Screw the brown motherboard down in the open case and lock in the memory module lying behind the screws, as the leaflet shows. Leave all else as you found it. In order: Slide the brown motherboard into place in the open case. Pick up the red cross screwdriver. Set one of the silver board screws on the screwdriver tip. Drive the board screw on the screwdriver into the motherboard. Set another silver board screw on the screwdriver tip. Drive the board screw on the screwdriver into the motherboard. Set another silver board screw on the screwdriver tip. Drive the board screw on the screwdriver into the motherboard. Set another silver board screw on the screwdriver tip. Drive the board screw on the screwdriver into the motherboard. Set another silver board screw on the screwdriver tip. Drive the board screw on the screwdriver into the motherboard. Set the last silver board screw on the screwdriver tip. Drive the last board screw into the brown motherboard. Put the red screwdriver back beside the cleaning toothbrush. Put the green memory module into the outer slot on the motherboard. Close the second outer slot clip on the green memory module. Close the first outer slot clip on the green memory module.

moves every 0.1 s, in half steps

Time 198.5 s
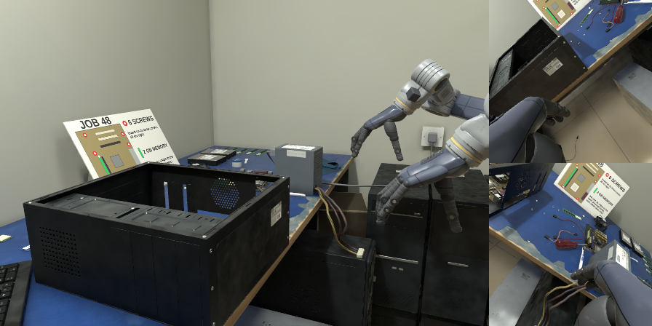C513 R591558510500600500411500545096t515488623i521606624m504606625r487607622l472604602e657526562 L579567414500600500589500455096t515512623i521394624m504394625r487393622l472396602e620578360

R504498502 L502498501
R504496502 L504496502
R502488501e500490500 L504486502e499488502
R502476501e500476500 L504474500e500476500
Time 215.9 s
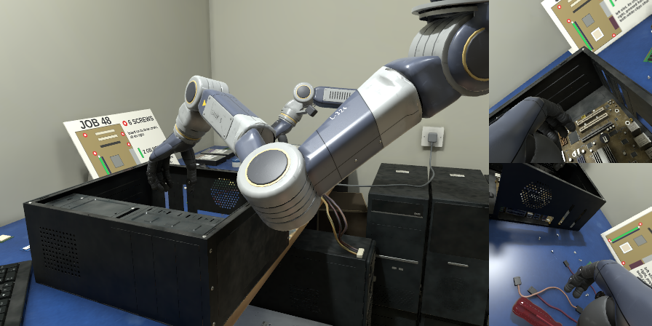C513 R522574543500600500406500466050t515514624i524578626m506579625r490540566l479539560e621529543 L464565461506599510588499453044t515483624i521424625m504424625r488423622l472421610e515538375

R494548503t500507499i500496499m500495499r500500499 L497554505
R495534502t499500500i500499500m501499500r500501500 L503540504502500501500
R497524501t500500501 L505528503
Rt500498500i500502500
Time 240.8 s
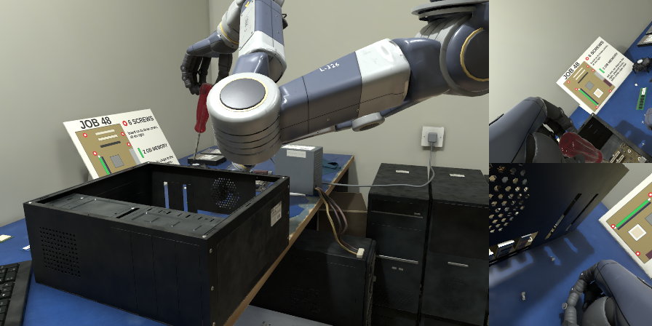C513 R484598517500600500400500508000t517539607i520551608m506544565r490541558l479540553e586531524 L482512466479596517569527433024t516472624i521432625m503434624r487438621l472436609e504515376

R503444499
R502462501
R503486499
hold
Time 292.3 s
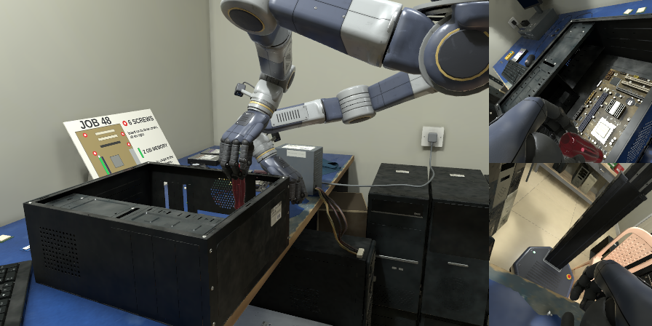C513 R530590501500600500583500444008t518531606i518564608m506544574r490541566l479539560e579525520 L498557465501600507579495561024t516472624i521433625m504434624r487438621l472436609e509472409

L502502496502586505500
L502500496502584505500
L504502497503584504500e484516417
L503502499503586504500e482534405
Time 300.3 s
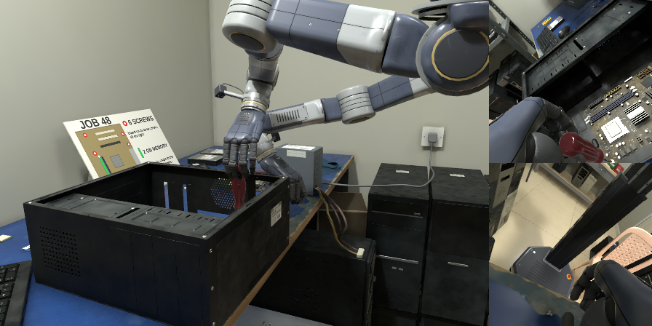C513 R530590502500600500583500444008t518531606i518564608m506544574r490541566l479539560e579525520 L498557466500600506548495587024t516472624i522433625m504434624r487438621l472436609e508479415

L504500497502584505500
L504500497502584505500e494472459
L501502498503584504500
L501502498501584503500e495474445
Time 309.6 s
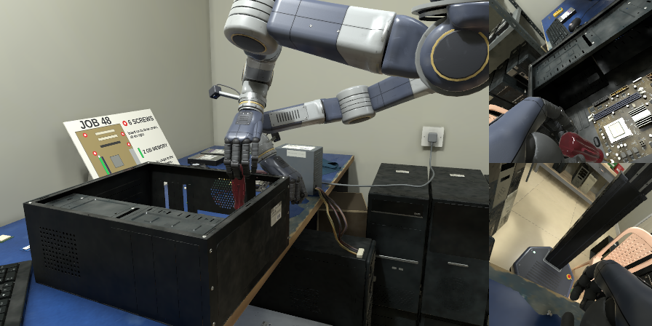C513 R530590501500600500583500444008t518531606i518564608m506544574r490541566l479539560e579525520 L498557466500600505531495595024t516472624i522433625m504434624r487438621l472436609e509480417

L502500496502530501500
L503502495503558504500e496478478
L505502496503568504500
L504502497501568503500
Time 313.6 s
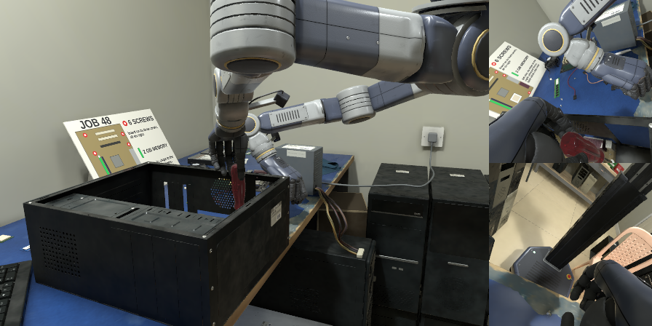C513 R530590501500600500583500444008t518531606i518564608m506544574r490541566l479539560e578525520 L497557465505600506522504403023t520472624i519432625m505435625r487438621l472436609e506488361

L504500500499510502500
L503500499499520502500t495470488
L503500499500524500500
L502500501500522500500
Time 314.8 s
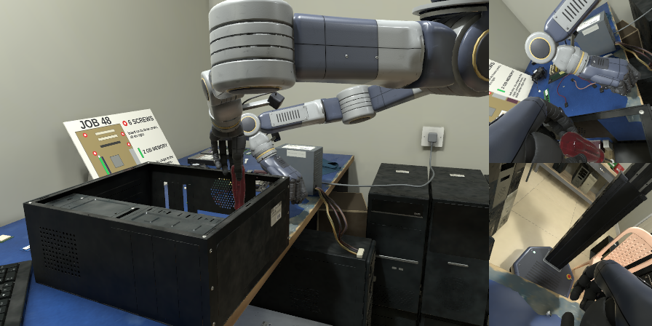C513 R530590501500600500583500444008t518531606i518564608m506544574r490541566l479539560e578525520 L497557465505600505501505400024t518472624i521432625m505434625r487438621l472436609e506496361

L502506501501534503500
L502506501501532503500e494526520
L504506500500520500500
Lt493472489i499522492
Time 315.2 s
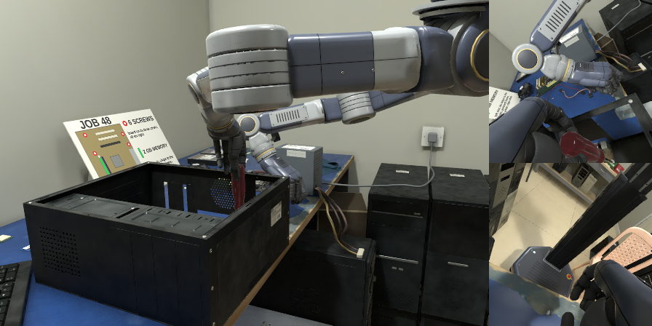C513 R529590501500600500583500444008t518531606i518564608m506544574r490541566l479539560e578525519 L497557465505600505482506402024t518472624i521432625m505435625r487438621l472436609e505501363

hold
hold
L503506499499516502500t493470488
L502506501499528502500
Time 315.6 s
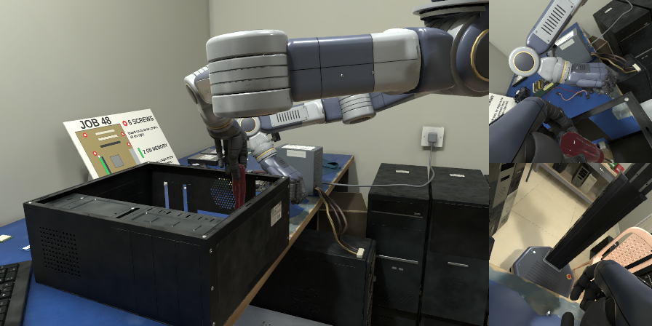C513 R530590501500600500583500444008t518531606i518564608m506544574r490541566l479539560e578525520 L497557465505600505475506403023t518472624i521432625m505435625r487438621l472436609e505502363

L502506501499532502500
L503504499499532502500
L503506499499534502500
L503506499501532503500e492508532
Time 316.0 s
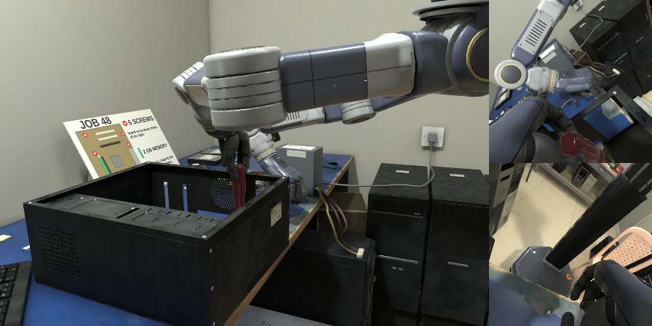C513 R530590501500600500583500444008t518531606i518564608m506544574r490541566l479539560e578525520 L497557465504600504454506412023t518472624i521432625m505435625r487438621l472436609e504505368

L503504499499520502500
L503504499
hold
Lt492469488i499523492
L503504499500506500500
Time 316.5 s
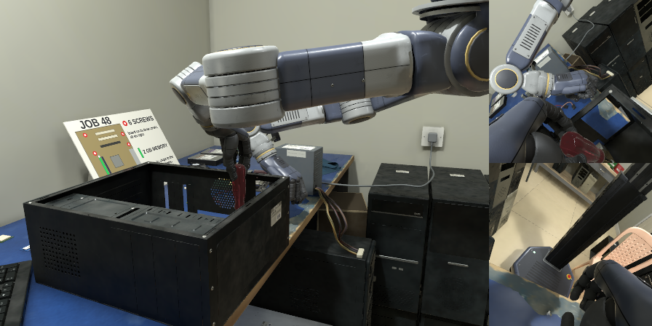C513 R530590501500600500583500444008t518531606i518564608m506544574r490541566l479539560e578525520 L497557465504600504449505414023t518472624i520432625m505435625r487438621l472436609e504505370

L503506499500514500500
L503506499499524502500
L502504501499530502500t491470488
L502504501499530502500
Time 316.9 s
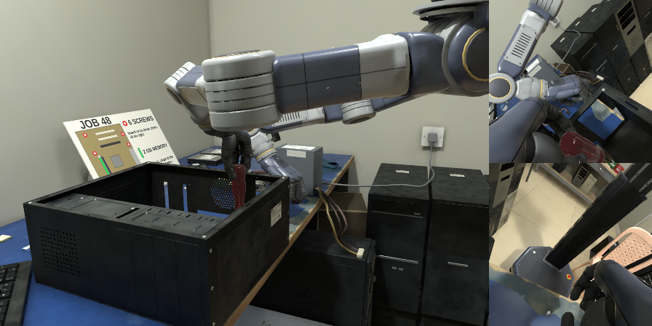C513 R530590501500600500583500444008t518531606i518564608m506544574r490541566l479539560e578525519 L497557465504600504438506422023t518472624i519432625m505435625r487438621l472436609e503506374

L504506500499530502500
L504504500501530503500e495500536
L503504499499520502500
hold
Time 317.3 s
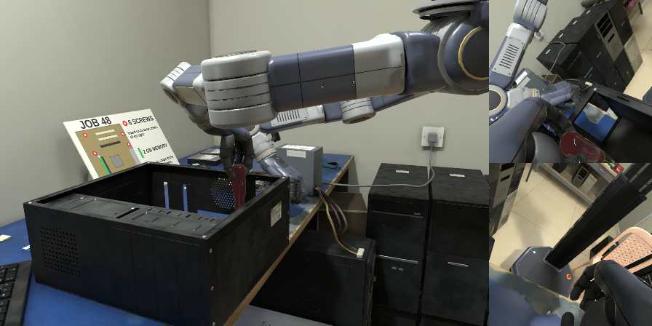C513 R530590501500600500583500444008t518531606i518564608m506544574r490541566l479539560e578525519 L497557466504600503425505434023t518472624i519432625m505435625r487438621l472436609e502506379

Lt490471488i502522492
hold
hold
Le503522508
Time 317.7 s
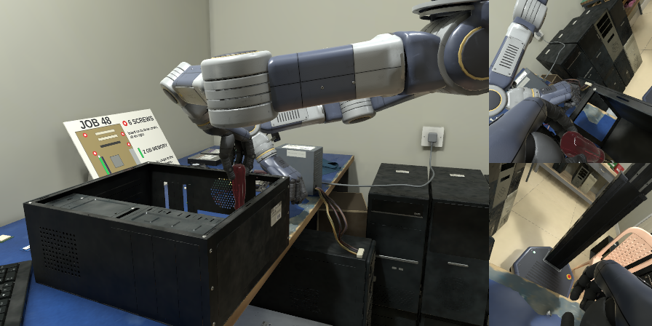C513 R530590501500600500583500444008t518531606i518564608m506544574r490541566l479539560e578525519 L497557466504600503425505434024t518472624i521432625m505435625r487438621l472436609e502506379

Lt490469487i499523492e506544510
Le509552514
Le511554517
L503504499499504502500e512550520
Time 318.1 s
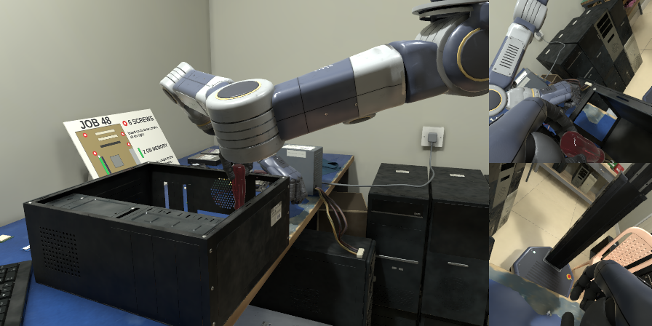C513 R530590501500600500583500444008t518531606i518564608m506544574r490541566l479539560e579525520 L497557466504600503425505434024t518472624i521432625m505435625r487438621l472436609e504516380

R503500499 L503504499499500502500e511542517
R503504499500502500500 L503502499500492500500
R503508499500504500500 L503498499498486499500
R503512499500506500500 L502494496498484499500
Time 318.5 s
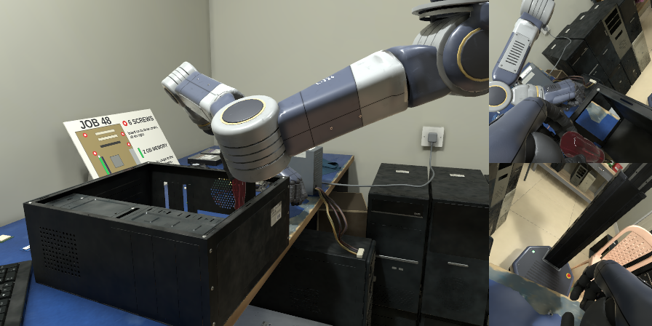C513 R530592501500600500582500443008t518531606i518564608m506544574r490541566l479539560e579526519 L497557465505600503432505427024t515472624i521432625m505434625r487438621l472436609e506522380

R503512499500506500500 L503492499500486500500
R503512499500506500500 L503488499t502473490i499520493m500510497
R502514501502506501500 L501480498499490502500t513477493i498516494m499511496
R502516501502506501500 L500466496498466499500t518480495i498513495
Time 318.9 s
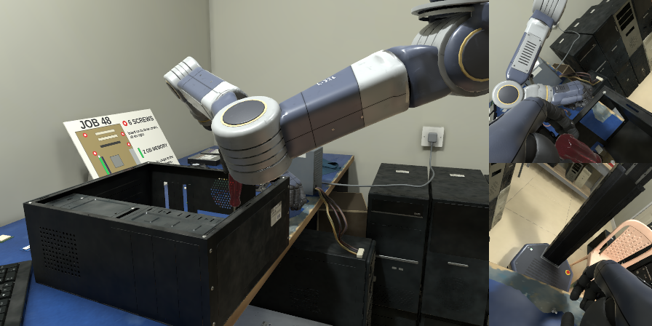C513 R529595502500600501579500439008t518531606i518564608m506544574r490541566l479539560e579527519 L497554465504600503440505420020t499470622i522436624m506432625r487438621l472436609e506523378

R504516500500508500500 L499454493499442497500t518482496i498512496m499510497
R504514500500508500500 L500450491499430497500t516479495e506488449
R503514499 L500446491499426497500t512475492i499516494m500507497e504476453
R503514499499502502500 L501438494497426496500m500506498e500464462
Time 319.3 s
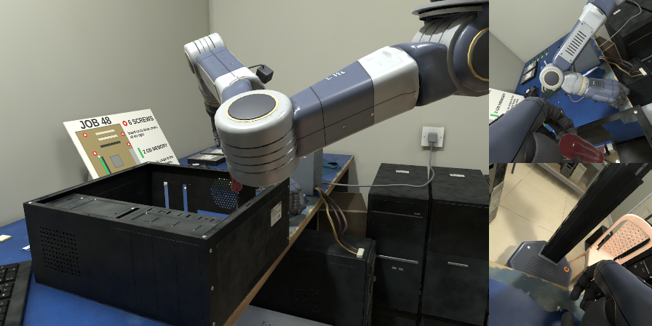C513 R529599501500600500576500435008t518531606i518564608m506544574r490541566l479539560e579529518 L496543463504600504490504401024t512473624i521434625m505434625r487438621l472436609e508520367

R504512500499502502500 L500432496498426495500t506473491i499517494
R504512502 L502426496498426495500t506470489i499519493m500507498
R504510502 L508422493501430498500t507468488i499520493m500508497
R503508499 L521422477509436509500t508466487i499522492m500510497r500502500l500502500
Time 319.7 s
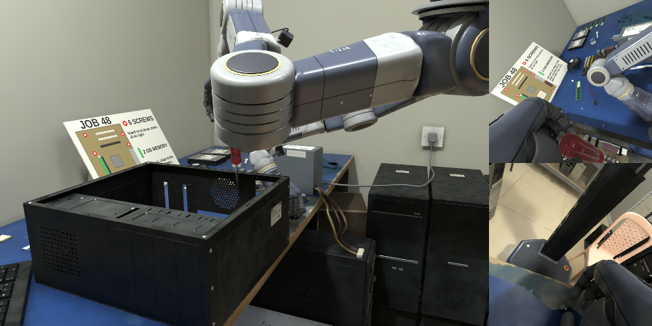C513 R529601502500600500576500435008t518531606i518564608m506544574r490541566l479539560e579530517 L497526462502600507543505410024t512472624i521433625m505434625r487438621l472436609e506508363

R503508499 L533428463514446516500e507448465
R504508497 L537440459517462520500t508467488m500509497e512458464
R505506498 L536454462514474521500t507469489i500521493
R504504502 L527466474511482517500t506471490i500520494m500507497
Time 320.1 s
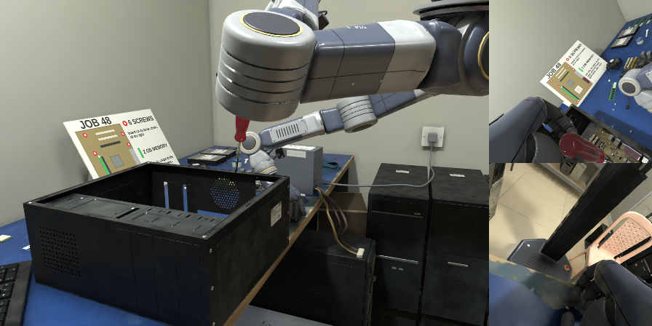C513 R529603501500600500576500435008t518531606i518564608m506544574r490541566l479539560e578530516 L503514453483597517563524426023t514472624i521433625m505435625r487440621l472438609e509499355

R501504503 L519478485508488511500t505474491i500519494
R502502501 L511490492t504477493i499518495m500506498
Lt504479494i498517495m500505498
Lt504481494i498516495
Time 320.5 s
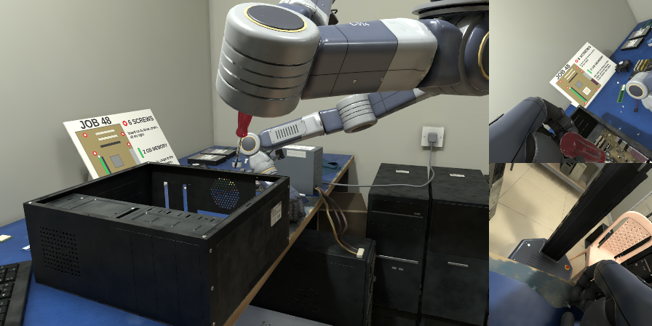C513 R529604502500600500576500435008t518531606i518564608m506544574r490541566l479539560e578530515 L504512452480596519565528429024t515473625i521433626m504435625r487440621l472438609e509498353

Lt504482495i498515496m500504499
Lt503483496
Lt502480494i499516495
R504498502 L504498502t502481494
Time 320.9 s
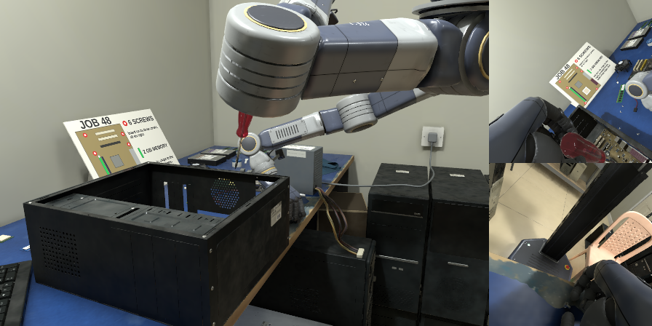C513 R529604502500600500576500435008t518531606i518564608m506544574r490541566l479539560e578530515 L504512452480596519565527429024t516473625i520433626m504436625r487440621l472438609e509498353

Lt502482495i500514496m501503499
L504498502
R504498500 Lt502481495
hold
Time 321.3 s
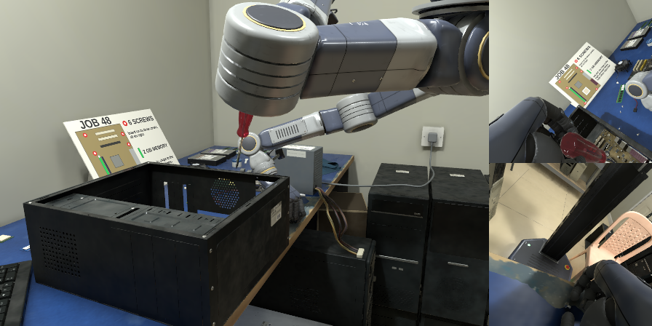C513 R529604502500600500576500435008t518531606i518564608m506544574r490541566l479539560e578530515 L504512452480596519565527429024t516473625i521433626m505436625r487440621l472438609e509497354

Lt502482495
hold
R504500500
R504502500
hold
R503500499
hold
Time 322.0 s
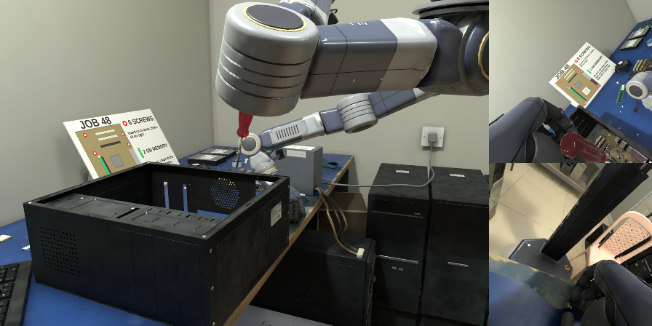C513 R530604502500600500576500435008t518531606i518563607m506544574r490541566l479539560e578530515 L504512452480596519565527429024t516473625i521433626m505436625r487440621l472438609e509497354

hold
Lt503475492i499517494m500505498
Lt505463485i499524491m500508497
Lt505461483i499525490m500509496
Lt506460483i499527490m500510496r500501500l500501500
Ri500500501 Lt506462483
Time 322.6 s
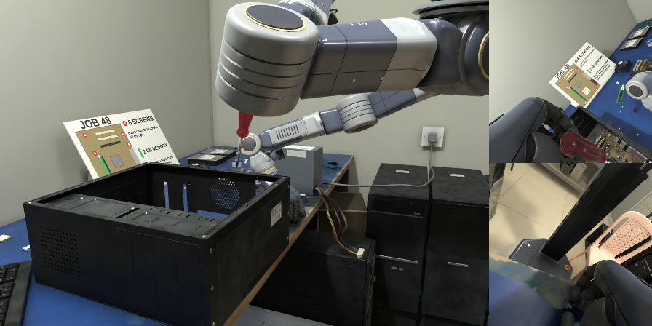C513 R530604502500600500576500435008t518531606i518563607m506544574r490541566l479539560e578530515 L504512452480596519565527429022t516472625i523433626m505436625r487440621l472438609e509498354

Ri499500501 Lt506464484i497526490
Lt505467487i495524491m500508497
Rt499505500i500495501 Lt505474490i496522492m500507497
Rt500505500i501495500 Lt503475492i500520494m501506498
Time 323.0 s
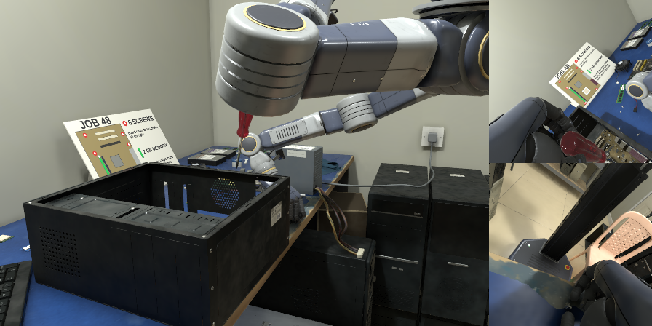C513 R530604502500600500576500435007t518531606i518563608m506544574r490541566l479539560e578530515 L504512452480596519565527429022t517472625i520432626m503437625r487441621l472439609e509498354

Ri501495500 Lt502477492i500519494m501504498
Rt500502500i501495500 Lt501478493
Ri500495500 Lt501479493
Rt500501500i500495500 Lt501477492i499521493
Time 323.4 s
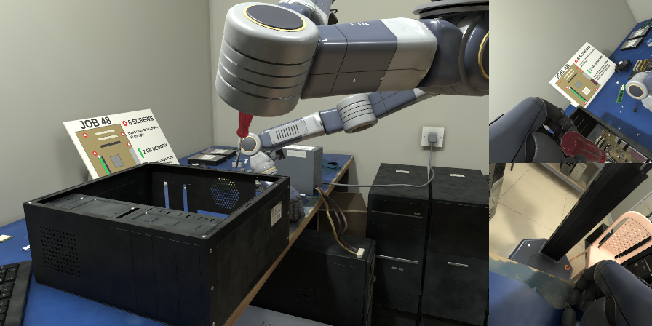C513 R530604502500600500576500435000t518536606i519556608m506544574r490541566l479539560e578530515 L504512452480596519565527429023t517472625i521432626m504437625r487441621l472439609e509498354

Rt500502500i500495500 Lt502474491i499522493m501505498
Rt500503500 Lt502471489i498523492m501506498
Rt500503500 Lt503469488i498524491
Rt500504500
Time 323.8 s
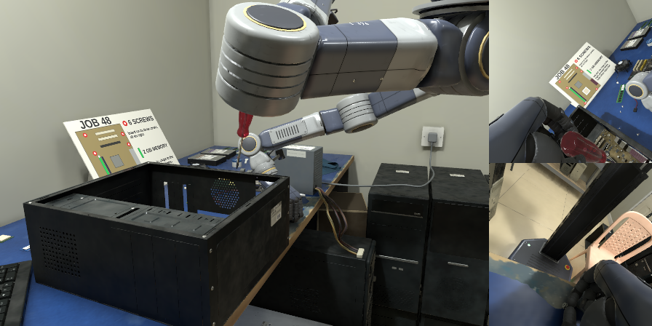C513 R530604502500600500576500435000t518538607i519552608m506544574r490541566l479539560e578530515 L504512452480596519565527429022t516472625i521432626m504436625r487441621l472439609e509498354

Rt500505500
R502502501t500500499
Rt501502498i501496498m500500498r500500498l500501498 Lt504471489
R504502500t501502497m500500497r500500497l501500497
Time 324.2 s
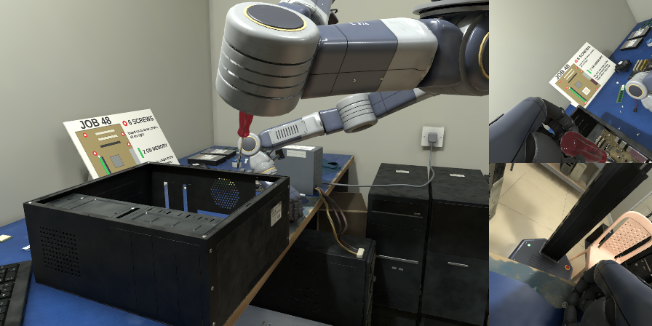C513 R529604502500600500576500435000t517540607i519552608m506544574r490541566l479539560e578530515 L504512452480596519565527429022t516472625i523432626m504436625r487441621l472439609e509498354

R504500500t501504498m500500497l501500497 Lt504472490i497523492
Rm500500497r500500497l501501497
Rm500500497r500500497l501500497
Rt500504498m500500497l500500498 Lt503473491i498522492
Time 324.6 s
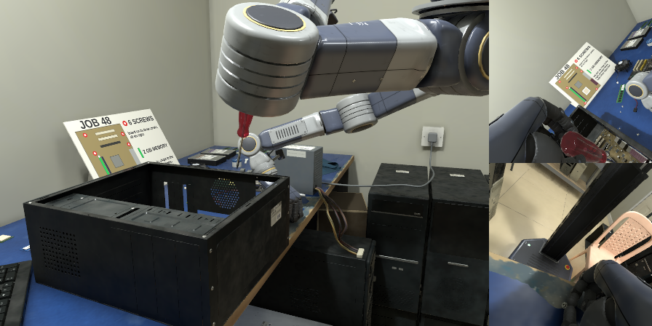C513 R529604502500600500576500435000t518539607i520551608m507544569r490541561l479540556e578530515 L504512452480596519565527429022t516472625i521432626m504436625r487441621l472439609e509498354

Rm500500497r500500497l500500498 Lm500506498
R504496500
R504490500m500500497r500501498l500501498
R503482499
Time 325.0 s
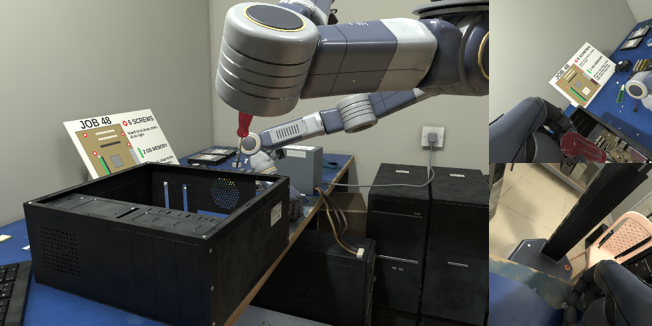C513 R530603502500600500576500435000t517539607i520551608m507544566r490541559l479540553e579530516 L504512452480596519565527429023t516472625i521432626m504437625r487441621l472439609e509498354

R503474499
R503466499m500501499r500501499l500501499 Lt503474491i499521493m501505498
R504452500
R504448500
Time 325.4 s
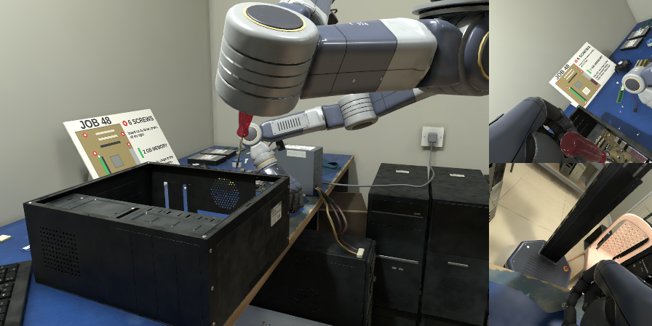C513 R530596502500600500576500435000t517539607i520551608m507545564r490542558l478541552e580529519 L504512452480596519565527429023t517472625i520432626m504437625r487441621l472439609e509498354

R503468499 Lt502474491
R503490499 Lt502473491
hold
hold
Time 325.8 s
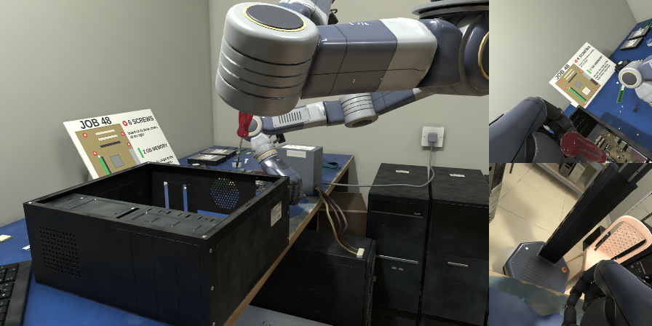C513 R530592502500600500576500435000t517539607i520551608m507545564r490542557l478541552e581527521 L504512452480596519565527429023t517472625i520432626m504437625r487441621l472439609e509498354

R496488500503528495500 L509496514499510502500
R488476498505554487500 L516492526497522505500
R485472499506562485500e500488504 L521490538495532506500
R485472499505564487500 L523490546495540506500
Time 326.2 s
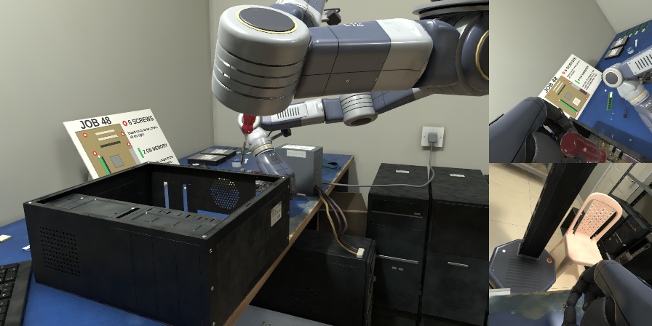C513 R527587502510600502545498411000t517539607i520551608m507545564r490542557l478541552e581526521 L507511459480596519550527417023t517472625i520432626m504437625r487441621l472439609e508498357

R486472502505564487500 L524488549495542506500t501474491
R486474502505562487500 L524488549495542506500
R486474502500562482500 L524488549494544508500e486498540
R486472502495562479500 L524488549495544506500e487496543
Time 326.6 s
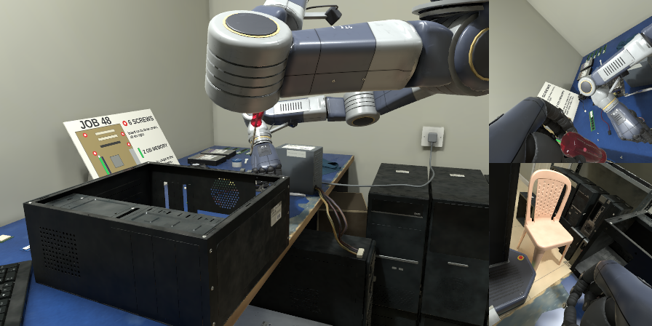C513 R523581502523597496498496400000t517539607i520551608m507545564r490542557l478541552e584527524 L512509470482596520518524404023t516472625i520432626m504437625r487441621l472439609e504498365

R487472502493560478500 L524488549495544506500e487498547
R487474502491558477500 L526488550496544507500
R487476504490560477500 L526488550496544507500
R487476504490560477500e522508514 L525488547494544508500
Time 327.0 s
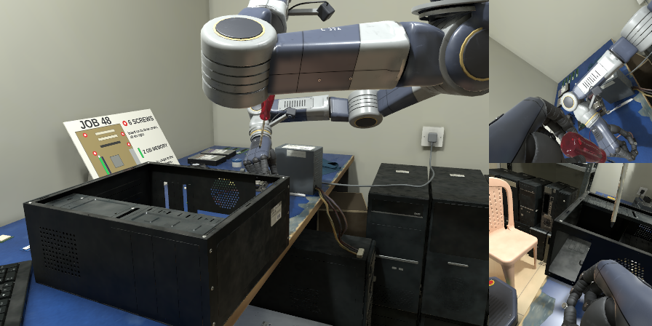C513 R520575502533591476453494412000t517539607i520551608m507545564r490542557l478541552e587528527 L517507481485596522484520403023t516472625i520432626m504437625r487441621l472439609e502497377

R489474503487558477500e525508517 L524490549494542508500
R489474503483556476500e527512514 L522494548495540506500
R489476503478554473500e523514508 L516512538497532505500
R489478503475554474500e526518507 L507530526498520504500
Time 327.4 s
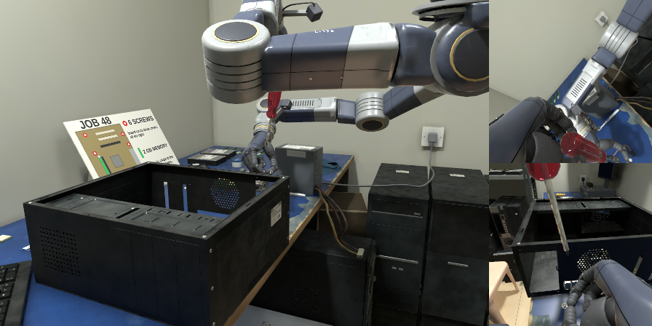C513 R517569502534579449420496441000t517539607i520551608m507545564r490542557l478541552e593531530 L521508491487597522457514411023t516472625i520432626m504437625r487441621l472439609e501497390

R489478503475554474500 L501536516
R490476502473552474500 L498530508
R493478501474550475500 L499524502
R495482502478546477500 L500518500t501473491
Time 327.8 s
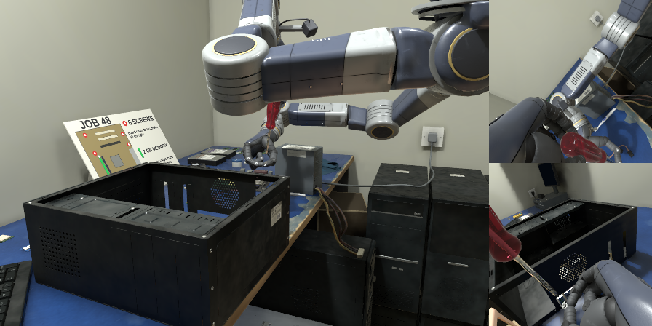C513 R514564502523561424403506476000t517539607i520551608m507545564r490542557l478541552e602537531 L520515493487597522456514411023t516472625i520432626m504437625r487441621l472439609e501502392

R497488501485528485500 L500510500
hold
hold
hold
